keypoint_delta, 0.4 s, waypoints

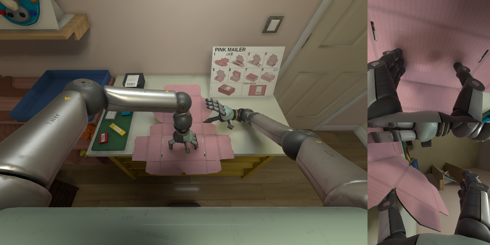R 111 594 471, -99 -15 -5, 15 -99 1, 126, tips 0 -78 144, 23 74 146, 0 74 146, -23 74 146. L -3 692 337, 1 100 1, -99 1 -17, 108, tips 0 64 145, 23 -61 146, 0 -61 147, -23 -61 147. Base. Head 0 55. Camera 711, 0 82 57, 100 0 0

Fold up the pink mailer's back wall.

R502482481497472478512493483t500508504i500499500m500499500r500499500 L498513499516499502486500495t500494502i500500500m500500500r500500500 B500500500 E499500
